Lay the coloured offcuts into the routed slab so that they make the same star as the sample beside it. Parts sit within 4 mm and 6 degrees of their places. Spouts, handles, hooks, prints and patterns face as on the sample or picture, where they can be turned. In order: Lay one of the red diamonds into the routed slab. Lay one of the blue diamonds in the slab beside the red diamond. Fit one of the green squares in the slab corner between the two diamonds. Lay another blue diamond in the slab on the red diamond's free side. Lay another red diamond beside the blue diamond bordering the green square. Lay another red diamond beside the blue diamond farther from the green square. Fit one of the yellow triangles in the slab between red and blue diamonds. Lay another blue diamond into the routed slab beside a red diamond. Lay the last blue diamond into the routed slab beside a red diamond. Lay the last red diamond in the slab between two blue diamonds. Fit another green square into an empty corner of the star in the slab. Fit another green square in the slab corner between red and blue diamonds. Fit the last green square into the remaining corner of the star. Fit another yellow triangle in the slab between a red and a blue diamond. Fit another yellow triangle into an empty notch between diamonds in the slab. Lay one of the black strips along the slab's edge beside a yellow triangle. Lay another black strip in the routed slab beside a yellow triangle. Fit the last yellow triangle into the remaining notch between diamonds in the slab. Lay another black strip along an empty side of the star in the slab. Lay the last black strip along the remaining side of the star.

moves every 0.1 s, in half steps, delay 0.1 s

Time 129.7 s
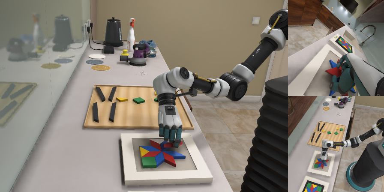C523 R532629451502598482513482402015t517526607i517567608m506545562r490542556l478542550e595595516

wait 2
R501502498502500501500
R501508498504500499500
R501512498
R501512498
hold
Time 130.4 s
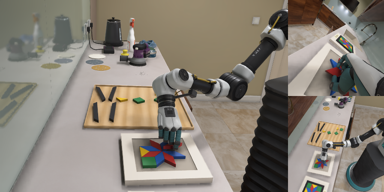C523 R531631451503599484513484402015t517526607i517567608m506545562r490542556l478542550e595595515

R501500498500500500500
hold
R501498498
hold
Rt499502499i501495498r499501500
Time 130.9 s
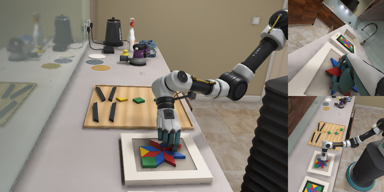C523 R531632451503599484513484402015t518526607i517566608m506545562r490542556l478542550e595594515

R502496501t499501500i500498500r500501500
Rt500499500i500501500r500499500
Rt500496500i500503500r500499500
Rt500494501i500505500
Rt500496500
